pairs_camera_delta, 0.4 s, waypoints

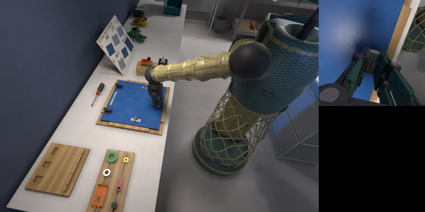R -7 -26 1079, 12 60 79, 98 6 -19, 19. Base. Camera 873, 5 -64 -77

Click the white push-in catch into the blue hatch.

position x=-3 y=+4 z=+0 grip=-19 | base forward=+0 left=+0 turn_left=+0.0
